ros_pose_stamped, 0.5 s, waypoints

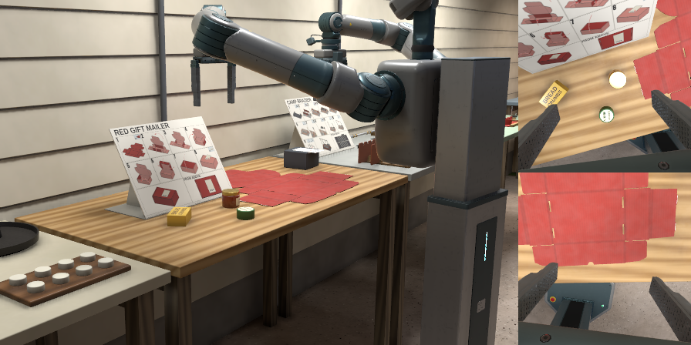R 506 -129 337, 0 0 -100, 0 -100 0, 128. L 579 345 346, 0 0 -100, 0 -100 0, 128. Base. Camera -946 1619 534, 70 -68 -21, -69 -72 0
right_pose: {position: {x: 0.5056, y: -0.1290, z: 0.3371}, orientation: {x: 1.000, y: 0.000, z: -0.001, w: 0.001}}
right_gripper: {position: 0.1280}
left_pose: {position: {x: 0.5793, y: 0.3454, z: 0.3456}, orientation: {x: 1.000, y: 0.000, z: -0.001, w: 0.001}}
left_gripper: {position: 0.1280}
base: {forward: 0.0000, left: 0.0000, turn_left: 0.000}

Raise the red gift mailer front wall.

right_pose: {position: {x: 0.5070, y: -0.1303, z: 0.3367}, orientation: {x: 1.000, y: 0.000, z: -0.001, w: 0.000}}
left_pose: {position: {x: 0.5808, y: 0.3441, z: 0.3453}, orientation: {x: 1.000, y: 0.000, z: -0.001, w: 0.001}}
base: {forward: 0.0655, left: -0.0600, turn_left: 0.078}
